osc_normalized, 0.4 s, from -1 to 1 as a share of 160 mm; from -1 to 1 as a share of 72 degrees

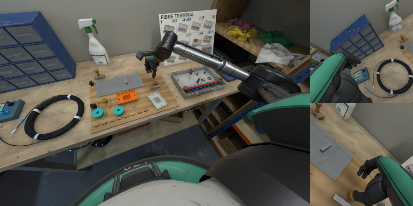R 540 -150 991, 0 1 -100, 99 16 0, 36, tips 15 21 124, 24 72 125, 6 73 125, -10 40 66, -22 39 59. L 361 378 1301, 0 -1 -100, -99 -16 0, 96, tips 15 12 123, 21 -106 124, 4 -106 125, -13 -107 122, -28 -104 102. Base. Head -18 52. Camera 94 -22 1365, 54 -19 -82, -30 -95 2

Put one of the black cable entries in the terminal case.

[0.000, 0.000, 0.000, 0.000, 0.000, 0.000, 0.24, 0.000, 0.000, 0.000, 0.000, 0.000, 0.000, 0.000, 0.000, 0.000, 0.000, 0.000, 0.000, 0.000, 0.000, 0.000, 0.000, 0.000, 0.000, 0.000, 0.000, 0.000, -1.00, 0.000, 0.000, 0.000, 0.000, 0.000, 0.000, 0.000, 0.000, 0.000, 0.000, 0.000, 0.000, 0.000, 0.000, 0.000, 0.145, -0.159, 0.165, 0.000, 0.000]
